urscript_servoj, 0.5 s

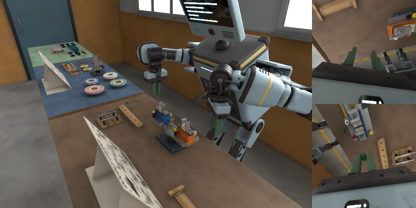R joints 123 32 -80 110 -79 102 -4, 437 -119 212, 0 -2 -100, 99 -12 0, 16. L joints 131 63 -87 114 103 -103 24, 433 319 229, 1 1 -100, -47 -88 -1, 43. Torso joints 425. Base. Camera 962 802 701, -44 -77 -47, -86 51 -3
servoj([2.1441, 0.5653, -1.4007, 1.9161, -1.3725, 1.7753, -0.0755]) # right
rq_move(218) # right
servoj([2.2840, 1.1080, -1.5126, 1.9918, 1.8042, -1.7981, 0.4184]) # left
rq_move(156) # left
set_torso([0.425])
set_base([0.000, 0.000, 0.0000])

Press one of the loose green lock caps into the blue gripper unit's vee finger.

servoj([2.2243, 0.2722, -1.4632, 1.6920, -1.3405, 1.7164, -0.1104]) # right
rq_move(255) # right
servoj([2.2893, 1.1062, -1.5092, 1.9917, 1.8076, -1.8017, 0.4209]) # left
set_torso([0.424])
set_base([0.000, 0.000, -0.0001])
